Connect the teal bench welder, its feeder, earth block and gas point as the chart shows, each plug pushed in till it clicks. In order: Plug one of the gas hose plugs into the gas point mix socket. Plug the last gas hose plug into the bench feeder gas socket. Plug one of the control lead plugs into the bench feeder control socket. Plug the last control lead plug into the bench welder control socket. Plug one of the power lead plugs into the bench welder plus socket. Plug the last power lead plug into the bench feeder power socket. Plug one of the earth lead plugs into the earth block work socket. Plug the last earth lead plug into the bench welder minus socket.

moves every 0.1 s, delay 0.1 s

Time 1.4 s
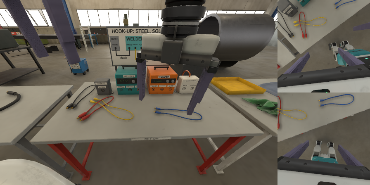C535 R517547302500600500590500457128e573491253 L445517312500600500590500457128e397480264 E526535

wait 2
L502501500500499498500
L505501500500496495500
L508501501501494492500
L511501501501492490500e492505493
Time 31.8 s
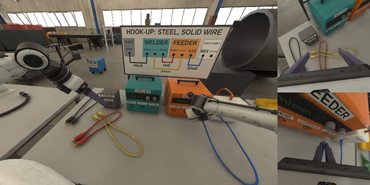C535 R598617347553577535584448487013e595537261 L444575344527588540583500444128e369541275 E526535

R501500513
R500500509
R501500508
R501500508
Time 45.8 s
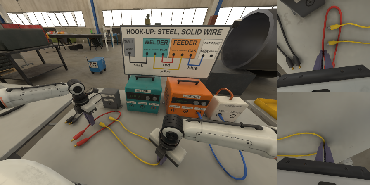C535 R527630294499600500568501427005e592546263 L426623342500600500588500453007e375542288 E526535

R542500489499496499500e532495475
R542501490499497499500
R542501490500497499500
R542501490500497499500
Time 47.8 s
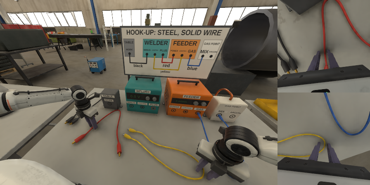C535 R569632284500600500577500436030e620543233 L426631342500600500588500453030e376543289 E526535

R500499500 L500499500
R500490500 L500491500
R500480500 L500480500
R500471500 L500471500
R500465500 L500465500
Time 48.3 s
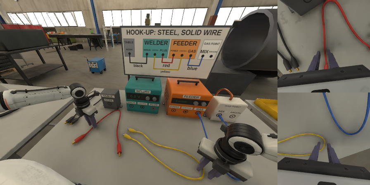C535 R569627284500600500577500436030e620541232 L426627342500600500588500453030e375543288 E526535

R500468500 L500469500
R500477500 L500477500
R500488500 L500488500
hold
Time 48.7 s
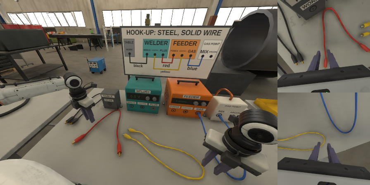C535 R569614284500600500577500436030e621536230 L426613342500600500588500453030e374541287 E526535

hold
R491500507501494499503e494496511 L505491500503501498500
R481501514503486499500e489497520 L510480499507502496504
R472501519504480498500e485498527 L514471497511502494500e491498483
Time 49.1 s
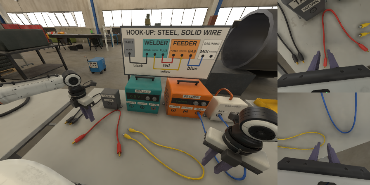C535 R568613285501600500579500439030e620534232 L427611342502600502588500452030e374541286 E526535

R466502524505475498500e479499532 L518465497513503493506e490500480
R462502526506472498500 L520463497513503492500e491501481
R461502527506472498500 L520462496513503492500e492501482
R460502527506472499500 L520461496513504491500e494501483
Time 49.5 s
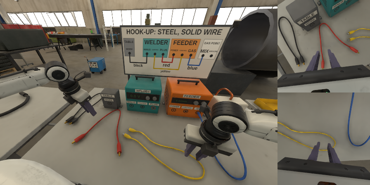C535 R553613295502600508596500472033e611533245 L434595341512597521586500449036e370540278 E526535

R460502527507472500500 L519464496512504491504e494502485
R460502527507472501500 L515471497509503493500e497503489
R460501527506472502500 L511479498507502495500
R459501527506472503500 L505489499
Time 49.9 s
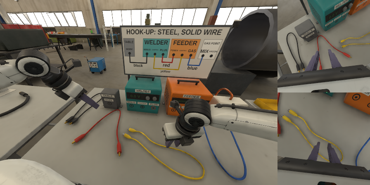C535 R535614307498598517599499516033e600535257 L442579339525590537583500444040e368541271 E526535

R459501526507472503500 L502497500501500499500
R459502526506472503500
R458502526506472504500e477509514
R458502525505472505500 L499500500
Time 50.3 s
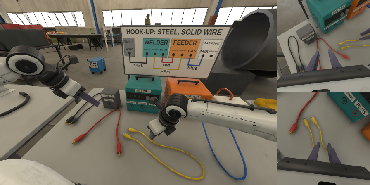C535 R517614319485597522583500556033e590540265 L444577339527588540583500444040e367541270 E526535

R459501524505472505500
R460501523504473505500
R462501521504475506500
R470501517503480505500
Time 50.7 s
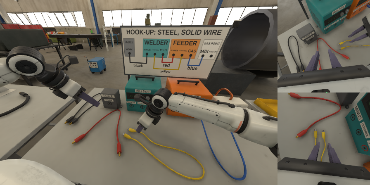C535 R498616330470594517551501586033e577546270 L443577339527588540583500444040e367541270 E526535

R479501512502486503500
R489500506502492502500
R497500502
hold
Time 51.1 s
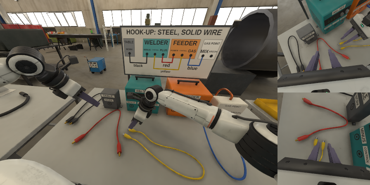C535 R488616335462592512530501595033e566550273 L443577339527588540583500444040e367541270 E526535

hold
R500511500500501500500
R500522500500502500500e498508500
R500525500
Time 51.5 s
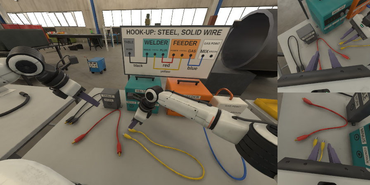C535 R488618335461591512530500595033e566552273 L443577339527588540583500444040e367541270 E526535

R500523500500501500500
R500520500
R500516500
R500509500
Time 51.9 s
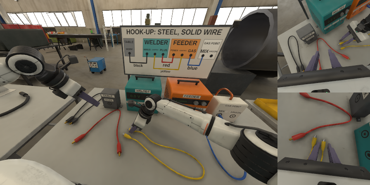C535 R488628335461591513532500595033e565556272 L443577339527588540583500444040e367541270 E526535

hold
hold
R500500500500500500467
R500500500
hold
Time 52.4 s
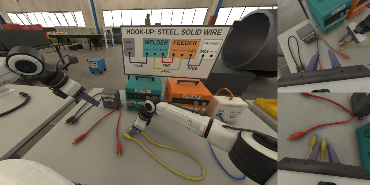C535 R488630335461591513532500595033e565558272 L443577339527588540583500444040e367541270 E526535

hold
hold
hold
R500487500499500499500
R501474500
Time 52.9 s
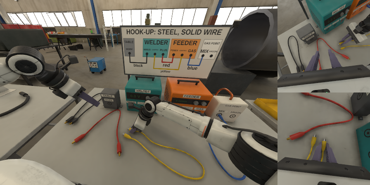C535 R488630335461591513532500595017e565558272 L443577339527588540583500444040e367541270 E526535

R502465500500501498500e504477503
R505461500500504498500e506472503
R515463501500512497500
R527470503502520496500
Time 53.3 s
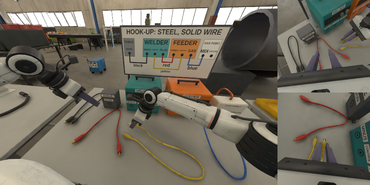C535 R489616335464592514534499594017e567548273 L443577339527588540583500444040e367541270 E526535

R537478503503524496500
R543485502503525496500
R551492502503525495500
R558497502504523494500e529484486
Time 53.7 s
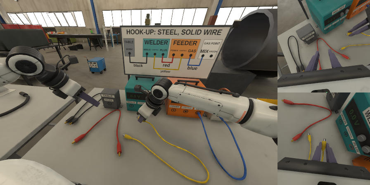C535 R505605336477593529564492576017e578538270 L443577339527588540583500444040e367541270 E526535

R561500501504520494500e528487485
R561503501504518493500e525491485
R561505501504517493500e523494485
R560505500504516493500e521495485
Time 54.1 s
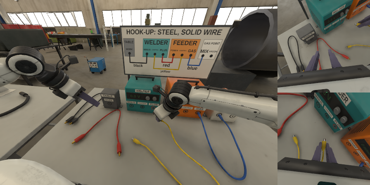C535 R531605337497592540584481551017e591532263 L443577339527588540583500444040e367541270 E526535

R560506499503516492500e517496487
R561506500503516492500
R559506501504519490500
R554507501504521489500
